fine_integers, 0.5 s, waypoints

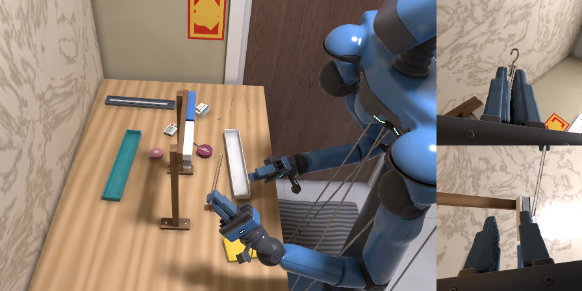R 314 -114 164, 81 46 36, -49 20 85, 26. L 487 107 345, 66 -32 68, -73 -4 69, 8. Camera 603 723 1138, -13 -70 -70, -99 14 5
31443,-11410,16412,4105,12668,14284,2591,48704,10736,34519,8383,3283,13882,780

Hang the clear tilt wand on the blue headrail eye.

31436,-11389,16449,4092,12654,14301,2591,46013,-5153,32966,11615,-2143,15131,496
